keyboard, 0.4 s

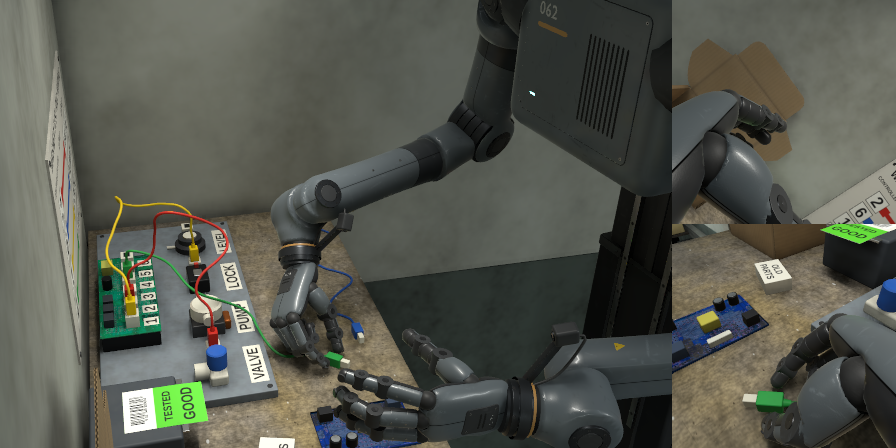R 2 771 993, 52 80 -30, -61 10 -79, 12, tips 17 26 124, 25 66 125, 6 44 74, -13 40 67. L 61 570 718, -78 -8 62, 62 4 78, 96, tips 17 13 122, 29 -106 123, 6 -107 125, -18 -107 121. Base. Camera 788, 1 49 87, 100 -2 0

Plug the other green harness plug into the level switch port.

R> f1 s1 x5 thumb 0 6 0 index -1 -6 0
